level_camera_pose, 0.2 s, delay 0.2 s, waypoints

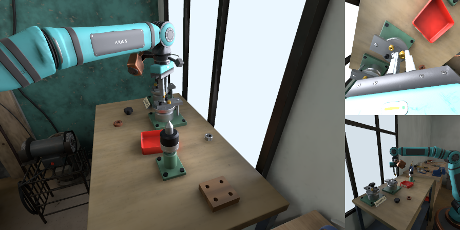R -42 282 702, 0 100 0, -44 0 -90, 15. Camera 437, -1 49 87, 100 1 0
R489570425500600500456500410015

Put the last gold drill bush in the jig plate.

R482576440500600500457500410000
